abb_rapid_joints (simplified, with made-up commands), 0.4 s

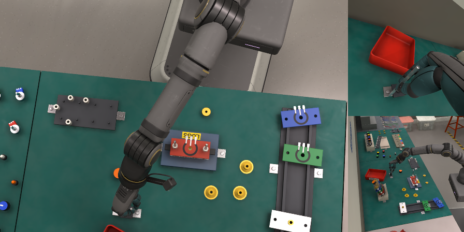R joints -9 47 -28 65 30 33 11, 687 -67 65, 13 22 -97, 87 -50 0, 0, tips 13 32 104, 14 46 106, 5 37 61. Torso joints 430. Base. Camera 703 50 1344, -20 -6 -98, -27 96 -1
MoveAbsJ [-8.8,47.0,-28.4,65.5,29.8,33.4,11.4], v10, fine, tool0;
g_MoveTo 0.0;
Set_thumb [12.8,31.8,104.5];
Set_index [13.6,46.0,105.7];
Set_middle [5.2,36.6,60.6];
Set_torso [429.9];
Set_base [0.0,0.0,0.0];

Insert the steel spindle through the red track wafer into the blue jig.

MoveAbsJ [-9.4,42.7,-29.5,64.1,28.1,38.9,11.4], v80, fine, tool0;
Set_thumb [13.5,38.5,102.9];
Set_index [14.7,39.1,103.7];
Set_middle [5.2,36.6,57.6];
